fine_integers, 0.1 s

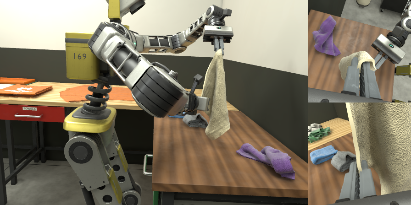R 375 -23 972, 47 86 -21, 88 -48 0, 3. L 440 8 1165, 0 -64 -77, -100 0 0, 4. Base. Camera 173 -966 1184, 2 97 -22, 100 -1 5
37527,-2342,97235,-17611,-10393,-14193,306,43967,751,116452,18204,-18140,6586,388,0,0,0

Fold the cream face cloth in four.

37066,-4102,97430,-17917,-10973,-13752,0,43444,670,116449,18206,-18134,6589,625,-7,0,0
